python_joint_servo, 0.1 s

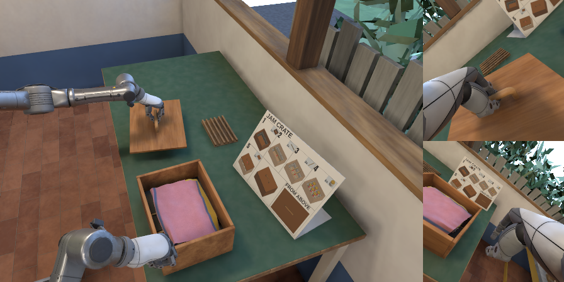R joints 21 40 -31 127 14 -86 50, 596 -243 253, 14 0 -99, 99 1 14, 9, tips 16 32 135, 16 69 136, 7 47 80, -11 43 71. L joints 38 43 -24 55 55 -49 -5, 761 513 103, -1 0 -100, -99 10 1, 0, tips 18 -44 133, 25 -55 136, 5 -49 132, -11 -53 130. Torso joints 830. Base. Camera 557 -644 1046, 29 67 -68, 93 -37 2
right.servo_j([0.363, 0.707, -0.536, 2.224, 0.248, -1.499, 0.872])
right.gripper.move(0.009)
right.move_thumb(0.016, 0.032, 0.135)
right.move_index(0.016, 0.069, 0.136)
right.move_middle(0.007, 0.047, 0.080)
right.move_ring(-0.011, 0.043, 0.071)
left.servo_j([0.659, 0.747, -0.423, 0.965, 0.951, -0.852, -0.089])
left.gripper.move(0.000)
left.move_thumb(0.018, -0.044, 0.133)
left.move_index(0.025, -0.055, 0.136)
left.move_middle(0.005, -0.049, 0.132)
left.move_ring(-0.011, -0.053, 0.130)
torso.move(0.830)
base.move(0.000, 0.000, 0.000)

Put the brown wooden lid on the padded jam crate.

right.servo_j([0.362, 0.707, -0.535, 2.225, 0.248, -1.498, 0.872])
right.move_thumb(0.016, 0.033, 0.134)
right.move_index(0.016, 0.069, 0.135)
right.move_ring(-0.011, 0.044, 0.071)
left.servo_j([0.659, 0.750, -0.422, 0.973, 0.949, -0.856, -0.084])
left.move_thumb(0.013, -0.071, 0.120)
left.move_index(0.020, -0.035, 0.126)
left.move_middle(0.006, -0.047, 0.130)
left.move_ring(-0.011, -0.050, 0.129)
